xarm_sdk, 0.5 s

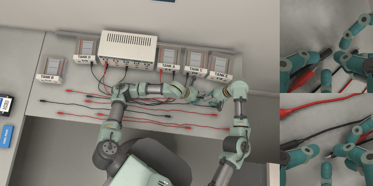R 596 -36 40, -25 24 -94, 28 94 17, 25, tips 0 -21 147, 17 10 146, -18 11 147. L 584 18 36, 44 -54 -72, 45 -56 69, 26, tips 0 21 147, 17 -10 147, -18 -11 147. Base. Camera 147 121 1242, 20 15 -97, 59 -81 0
right.set_servo_cartesian([596.2, -36.3, 39.9, 169.6, -17.5, 166.7])
right.set_gripper_position(150)
right.move_thumb(0.0, -20.5, 146.7)
right.move_index(17.4, 9.9, 146.1)
right.move_middle(-18.3, 10.6, 146.9)
left.set_servo_cartesian([583.5, 17.5, 36.5, 136.0, 0.0, 39.3])
left.set_gripper_position(153)
left.move_thumb(0.0, 21.1, 147.0)
left.move_index(17.3, -10.3, 146.5)
left.move_middle(-18.2, -10.7, 146.9)
base.move(0.0, 0.0, 0.0)

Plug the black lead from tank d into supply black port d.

right.set_servo_cartesian([592.7, -33.5, 19.9, 169.9, -17.2, 166.7])
right.set_gripper_position(151)
right.move_thumb(0.0, -21.0, 146.8)
right.move_index(18.2, 10.4, 146.1)
right.move_middle(-18.8, 10.4, 146.2)
left.set_servo_cartesian([592.2, 7.3, 18.9, 136.0, 0.1, 39.3])
left.set_gripper_position(104)
left.move_thumb(0.0, 16.6, 146.5)
left.move_index(14.3, -8.3, 146.0)
left.move_middle(-14.2, -8.2, 146.4)
base.move(0.0, 0.1, 0.0)
